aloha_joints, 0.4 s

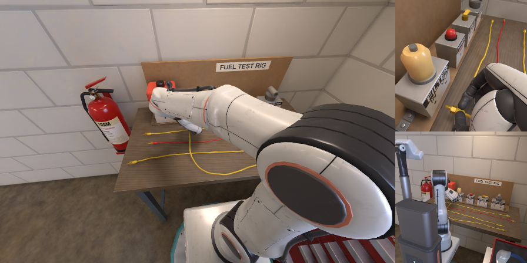R joints -30 -4 119 -60 76 127, 544 117 903, 45 18 -87, 0 -98 -20, 0, tips 24 51 156, 26 78 158, 9 64 90, -14 60 80, -31 59 73. Torso joints 341. Base. Camera 20 146 1408, 68 -9 -73, -14 -99 0
[-0.526, -0.069, 2.076, -1.050, 1.333, 2.218, 0.00, 0.024, 0.051, 0.156, 0.026, 0.078, 0.158, 0.009, 0.064, 0.090, -0.014, 0.060, 0.080, -0.031, 0.059, 0.073, 0.341, 0.000, 0.000, 0.000]

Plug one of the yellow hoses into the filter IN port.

[-0.510, -0.049, 2.036, -1.026, 1.363, 2.155, 0.00, 0.027, 0.067, 0.147, 0.029, 0.064, 0.149, 0.009, 0.064, 0.090, -0.014, 0.061, 0.079, -0.031, 0.060, 0.073, 0.341, 0.000, 0.000, 0.000]
